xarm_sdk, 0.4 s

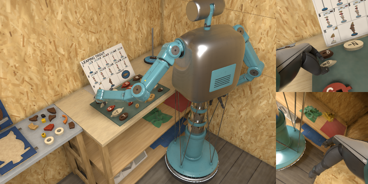R 100 -281 638, -28 3 -96, 91 34 -25, 96, tips 15 -12 123, 21 106 124, 4 106 125. L 301 644 886, 20 -35 -92, -85 -52 1, 16, tips 15 -25 125, 16 -68 125, 6 -44 75. Base. Camera -992 897 1950, 73 -31 -61, -42 -91 -5
right.set_servo_cartesian([99.7, -281.1, 637.6, -165.5, -7.3, 108.9])
right.set_gripper_position(850)
right.move_thumb(15.1, -12.0, 123.1)
right.move_index(21.2, 105.6, 124.2)
right.move_middle(4.1, 106.2, 125.3)
left.set_servo_cartesian([300.7, 644.3, 886.5, 179.7, -23.7, -58.5])
left.set_gripper_position(140)
left.move_thumb(14.7, -25.1, 124.7)
left.move_index(15.7, -68.0, 124.9)
left.move_middle(5.9, -43.9, 74.5)
base.move(0.0, 0.0, 0.0)

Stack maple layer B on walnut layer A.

right.move_thumb(15.0, -11.9, 123.1)
left.set_servo_cartesian([298.8, 640.3, 876.1, 179.7, -23.7, -58.5])
left.set_gripper_position(135)
left.move_thumb(14.6, -25.3, 124.7)
left.move_index(15.6, -67.9, 124.9)
left.move_middle(5.9, -44.0, 74.6)
base.move(0.1, -0.2, 0.0)
